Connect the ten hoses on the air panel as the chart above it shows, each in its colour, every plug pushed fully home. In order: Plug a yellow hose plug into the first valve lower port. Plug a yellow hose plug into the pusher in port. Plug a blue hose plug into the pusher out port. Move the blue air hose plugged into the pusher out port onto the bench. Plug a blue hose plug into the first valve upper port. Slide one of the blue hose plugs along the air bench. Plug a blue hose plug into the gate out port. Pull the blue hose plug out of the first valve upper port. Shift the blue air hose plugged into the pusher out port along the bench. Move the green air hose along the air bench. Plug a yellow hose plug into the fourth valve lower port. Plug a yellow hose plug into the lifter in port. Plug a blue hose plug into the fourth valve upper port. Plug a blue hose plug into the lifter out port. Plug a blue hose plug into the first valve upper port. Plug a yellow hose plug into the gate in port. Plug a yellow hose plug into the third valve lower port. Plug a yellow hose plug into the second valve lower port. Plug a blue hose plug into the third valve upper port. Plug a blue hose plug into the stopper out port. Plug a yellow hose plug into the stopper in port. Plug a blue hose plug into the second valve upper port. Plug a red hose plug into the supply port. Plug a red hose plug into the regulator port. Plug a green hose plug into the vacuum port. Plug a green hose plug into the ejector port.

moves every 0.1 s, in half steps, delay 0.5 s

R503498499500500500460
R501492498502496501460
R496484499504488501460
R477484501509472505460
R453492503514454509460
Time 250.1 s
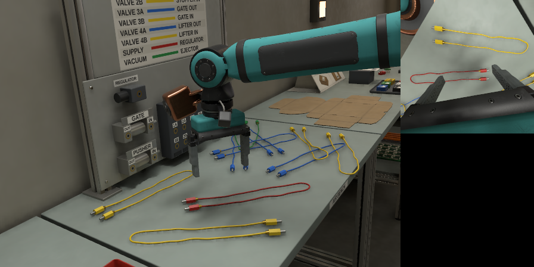C518 R501583450500600500406500465110

R424504506517438512476
R404514508520428515500
R394520509519422519500
R389524509518420521500
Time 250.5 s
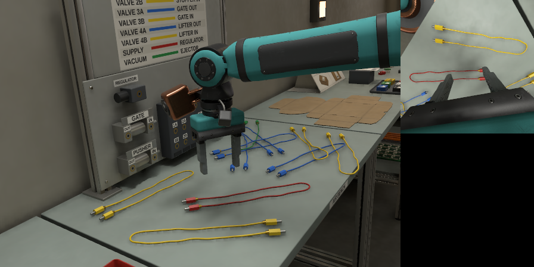C518 R500582450500600501408500462058

R390524507515418524500
R390524507514418528500
R392522508509418528500
R394522509507420530500
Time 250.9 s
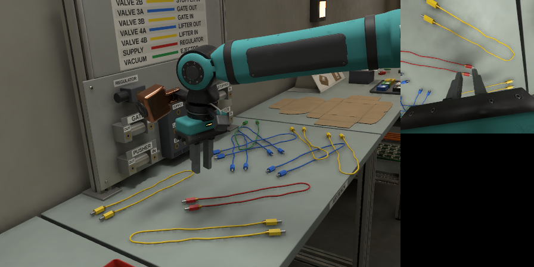C518 R488583451491599509426500432023

R394522509502420530500
R394524509498420531500
R394524509496418530500
R396524509492418529500
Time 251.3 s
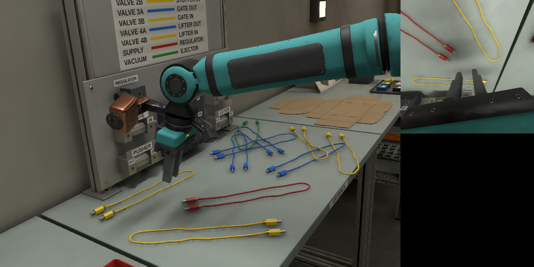C518 R469587453474596510466500406023

R401528511490420528500
R412530511487426525500
R433532511487438521500
R456530511489454513500
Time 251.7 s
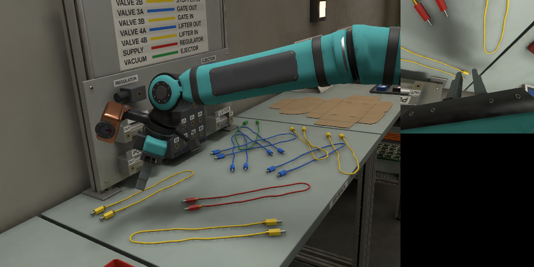C518 R451591454457590495512500401023

R479522506493472508500
hold
hold
hold
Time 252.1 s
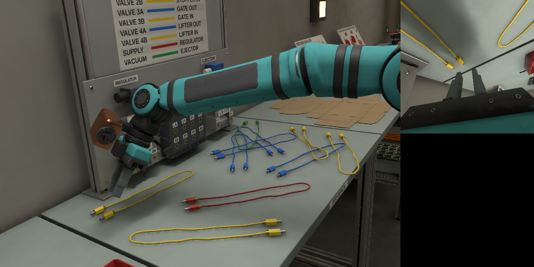C518 R435597456452583470554500416023

R502498501
R502498501
hold
hold
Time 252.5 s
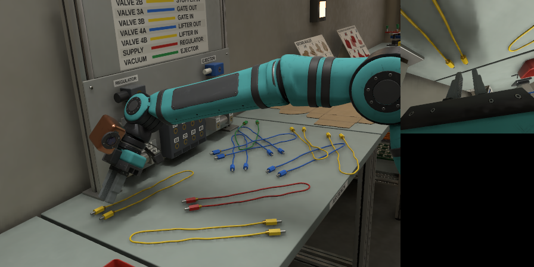C518 R430601457455579459567500426023

hold
hold
R503494499
R505492497
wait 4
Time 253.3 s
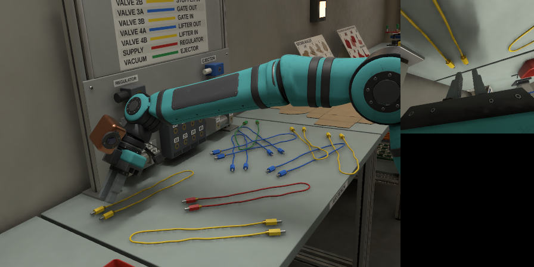C518 R430601457455579459567500426023

R503510499499494502500
R503524499499488502500
R503540499499486502500
R503546499500486500500
R504542499
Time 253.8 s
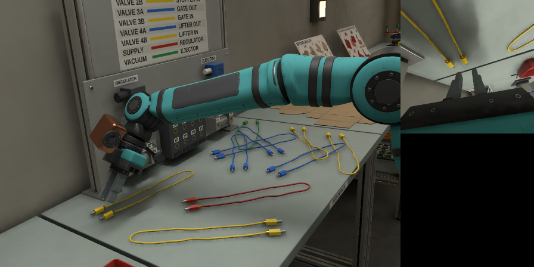C518 R431600457455579459567500426023

R504534499
R503520499500498500500
R503506499500500500477
hold
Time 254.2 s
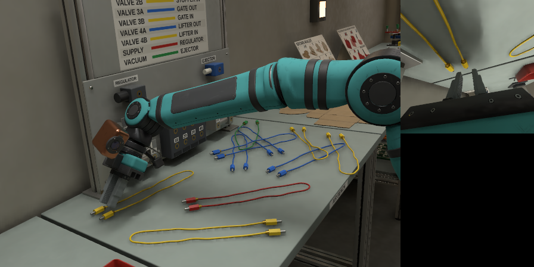C518 R431605457456578456571500430023

R503496499
hold
R503494499
R503482499
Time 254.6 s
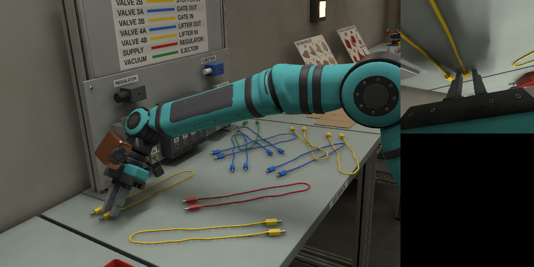C518 R431611457458579455573500432018

R505464497500502500500
R516430491500512500500
R530402487500526500500
R551382506501542503500
R567380539501556503500
R580390577501562503500
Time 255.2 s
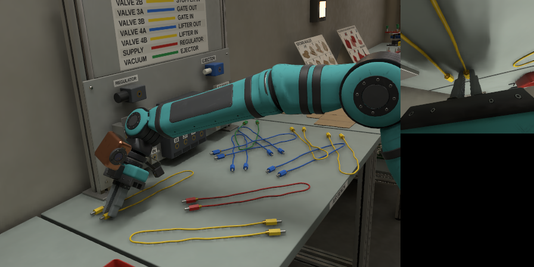C518 R431610457458579455573500432012

R584406602500564500500
R585422617500564500500
R586438626502566501500
R589464631502568501500
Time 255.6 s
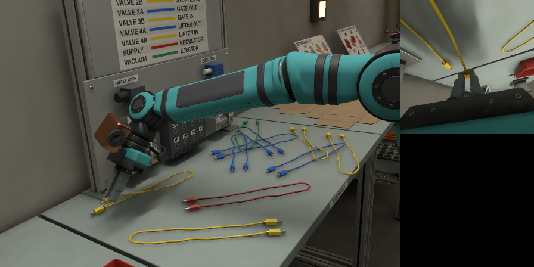C518 R434597456453579460565500424012

R592488634502568501500
R592518634502568501500
R591538632503566499500
R590554629503564499500
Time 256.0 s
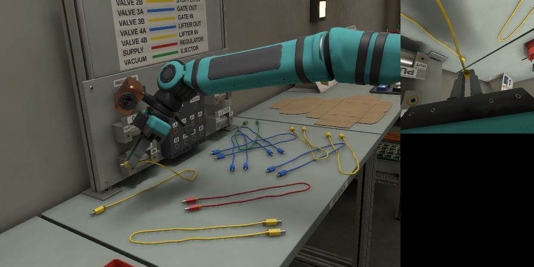C518 R447581471442578479534499406012

R588562627503564499500
R578566619503562499500
R566568606503556499500
R538560576503544499500
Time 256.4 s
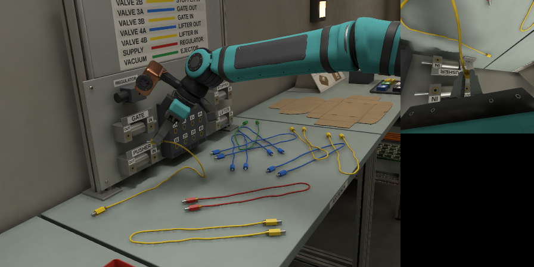C518 R462577493438578502496499400012

R514548547503530499500
R500530519
hold
R500502500500502500500
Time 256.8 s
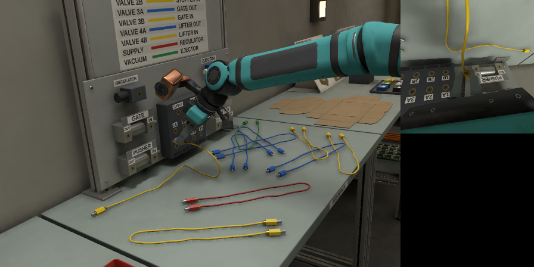C518 R476587514443578524460499408012

hold
hold
hold
hold
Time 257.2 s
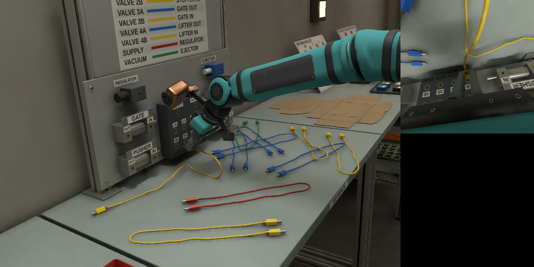C518 R480596524449578536442500418012

R492498510
R484498522499502497500
R475498530
R474498527
R478496522
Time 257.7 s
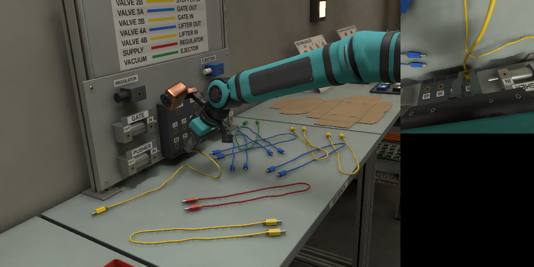C518 R480596524450579536441500419012

R482494517
R483494513
R485498512
R485498512
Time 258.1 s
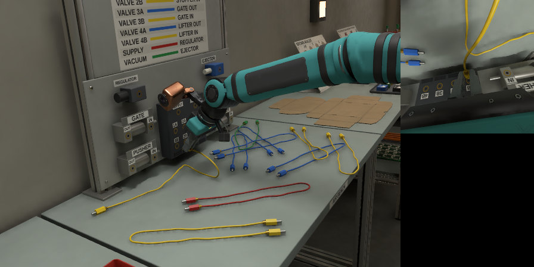C518 R477597528451579536441500420012

R485498512
R488498511
hold
R494498504
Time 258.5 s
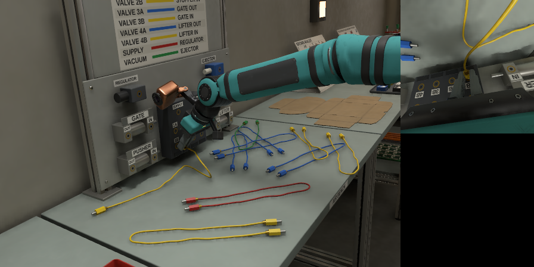C518 R474596530451580536441500419012

R499498502
hold
hold
hold
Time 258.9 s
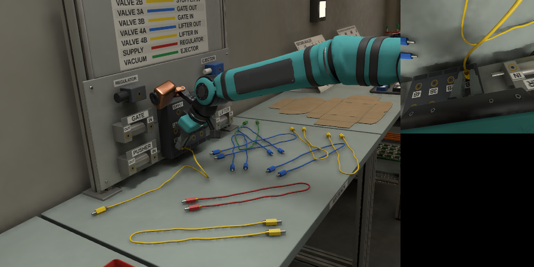C518 R472596531452580535441500419012

R497498501501500503515
R497498501501500503511
hold
hold
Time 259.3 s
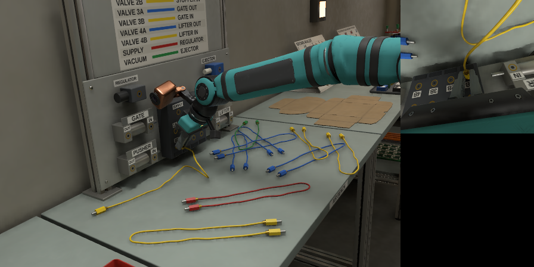C518 R472596531452580536441500419012

R508488496
R511480493
R520456484500496500500
R528430472499488502500
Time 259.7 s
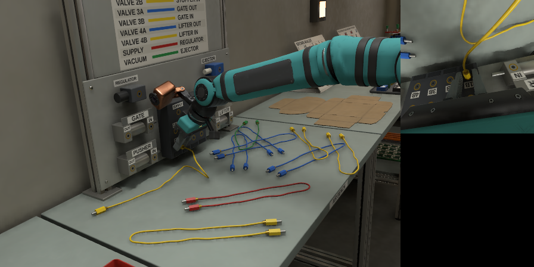C518 R472597532451580536441500419023

R515422448501478503500
R482438416501466503500
R444466391503458505500
R419492376501454504500
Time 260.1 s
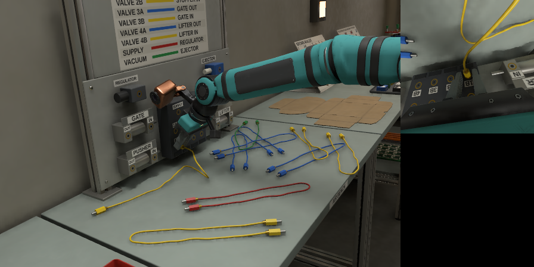C518 R473594531451579536441500419023

R411504375501456504500
R407510374501456504500
R405510373500458506500
R407512376500456506500
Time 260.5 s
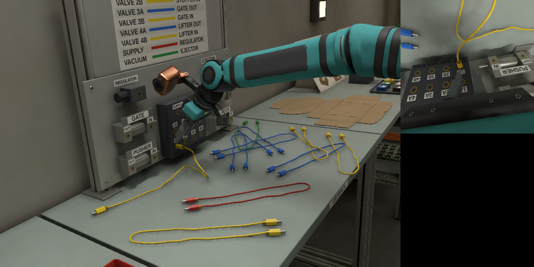C518 R473584522446579530452500412023

R407510376500458506500
R407512376498456506500
R405516375498456506500
R403520379498454506500
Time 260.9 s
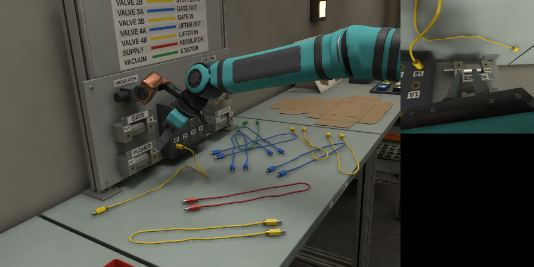C518 R458585501438577516475501403023

R408534396498456506500
R418552424498458506500
R436560458496466505500
R458556486497476503500
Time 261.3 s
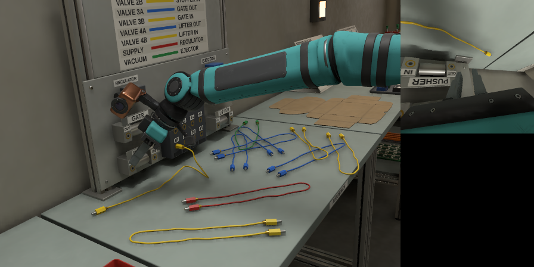C518 R443587481434575501499500400023

R477536499497486503500
R493518502499492502500
hold
hold
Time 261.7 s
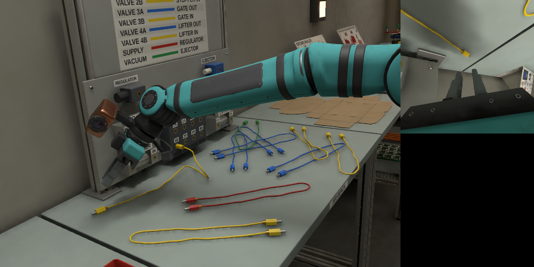C518 R428594464434574484524500403023

hold
hold
hold
hold
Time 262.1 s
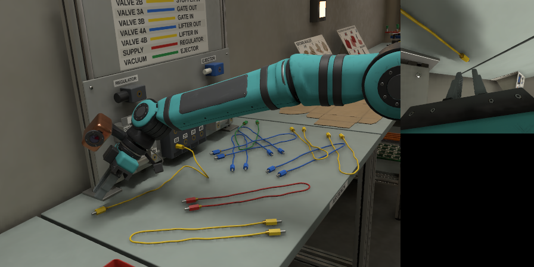C518 R423600464435572477532500405023

R503508499500502500504
R503520499
R503536497503502499500
R503542497
R503538497
R504530499
R503518499
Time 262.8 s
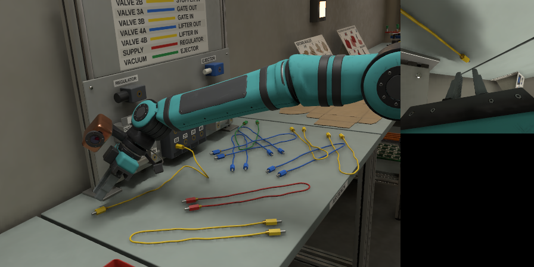C518 R423601464435572477532500405027

R503506499500500500473
R503500499
hold
hold
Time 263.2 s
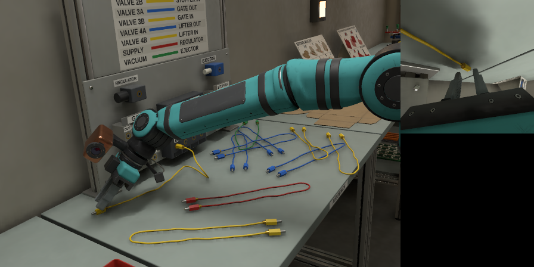C518 R424608464435573479532500405027

R503496499
R503484499
R505468497500502500500
R513438492500510500500
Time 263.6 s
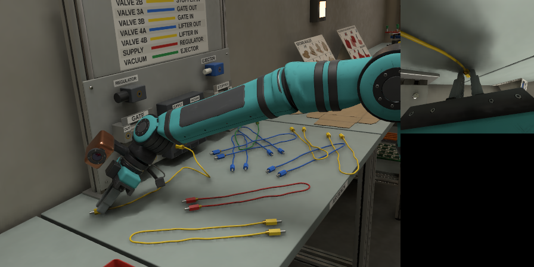C518 R424610464435573479532500405014

R527412490500520500500
R550396508500536500500
R573396535500548500500
R591410568502558501500
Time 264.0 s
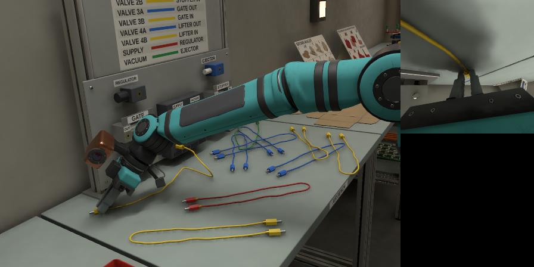C518 R424610464435573479532500405014

R599430588502560501500
R605460603502560501500
R607486610502560501500
R607514610502560501500
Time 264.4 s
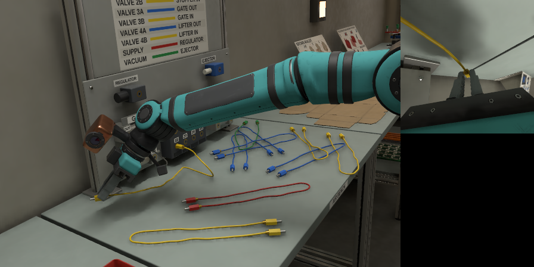C518 R428596464433573487519500402014

R605530607502560501500
R595542601502558501500
R580546590501552498500
R549544569501540498500
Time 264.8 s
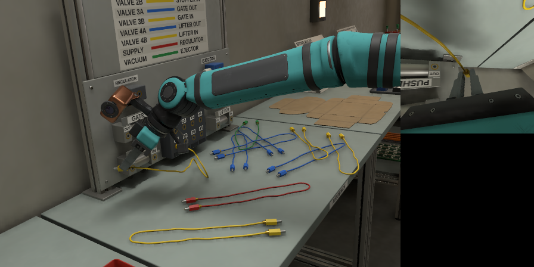C518 R442586476432573507490500401014

R519536544501528498500
R501522522
hold
hold
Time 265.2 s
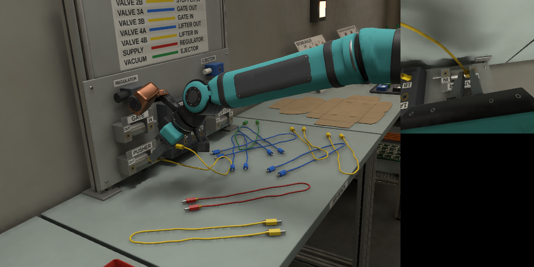C518 R459590494438573529458499409014

hold
R503498499
hold
hold
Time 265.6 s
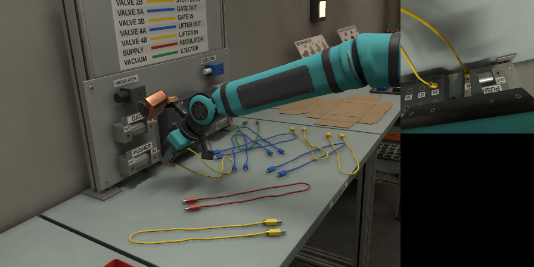C518 R464596503445573540441500419014

hold
R494494511
R487492521
R480492527
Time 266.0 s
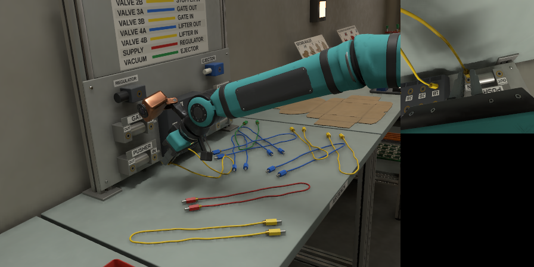C518 R464597503445573541441500420014

R479494525
R478494520
R482494517
R483494513
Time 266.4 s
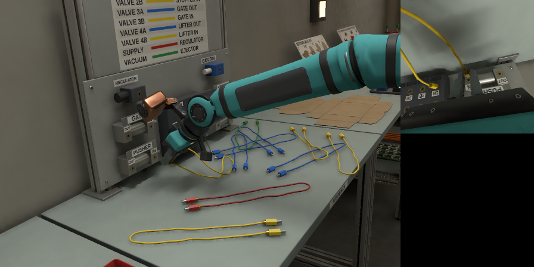C518 R464596504445573541441500420014

R482494515
R483500513
R486500510
R489500509
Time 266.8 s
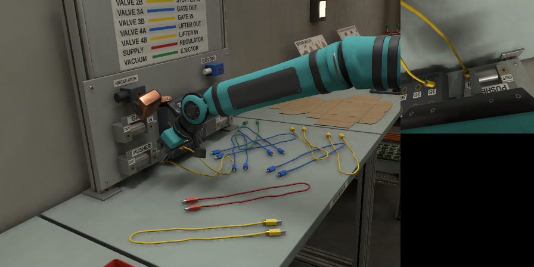C518 R460596508445573540441500420014

hold
R497498503
R499498502
hold
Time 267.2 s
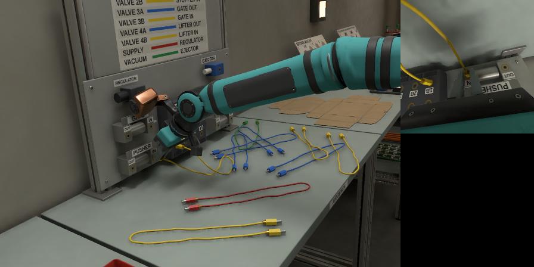C518 R458596510445574540441500420014

hold
R499498502501500503514
R499498502501500503509
hold
hold
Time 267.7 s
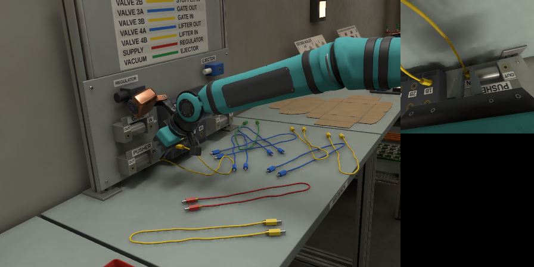C518 R457596510446574540441500420014

R506492496
R511492491
R522486484
R539464473500496500500
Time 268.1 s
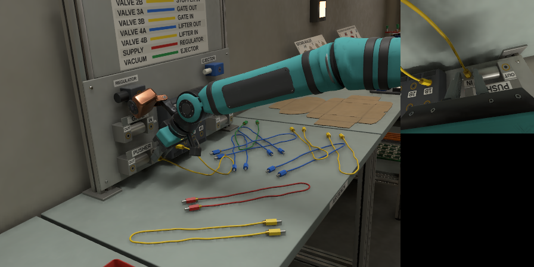C518 R457596511445573540441500420024

R553446469501490498500
R564452492499476497500
R568474523499462497500
R573500552497450497500
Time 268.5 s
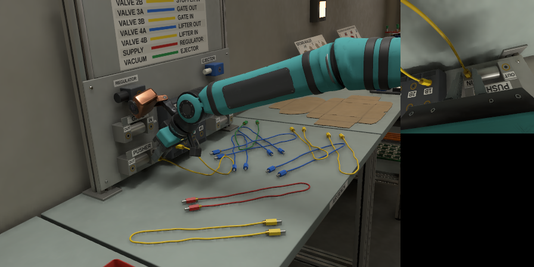C518 R458596510445573541441500420023

R580512571497442497500
R590514579499436496500
R597514587499432496500
R601518589499428496500
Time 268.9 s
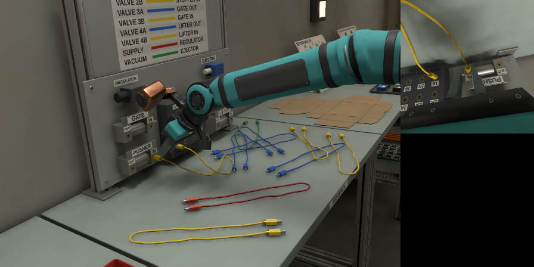C518 R465589506444573538445501417023

R604520592499428496500
R602524591499428496500
R595526582500432494500
R580530569500440494500
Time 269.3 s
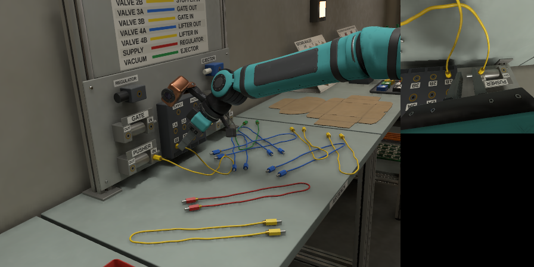C518 R477591517436575518472500404023

R555534544499454496500
R531532521499470496500
R511524504
R503510499501494498500
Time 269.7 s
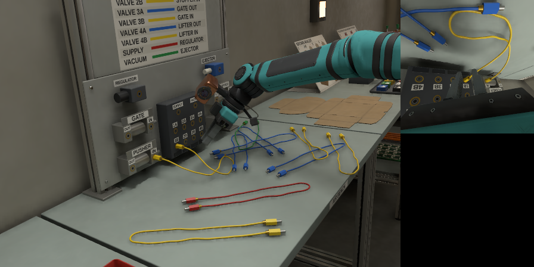C518 R494594532436576492513501401023

hold
hold
hold
hold
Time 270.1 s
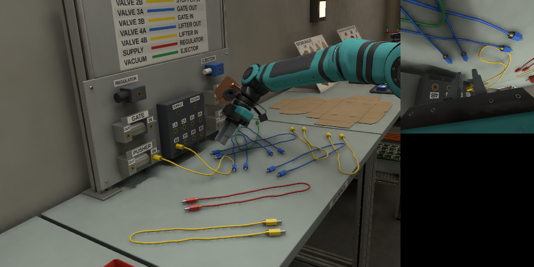C518 R504599541442577474541500409023

hold
hold
R503498499
R503508499501500498500
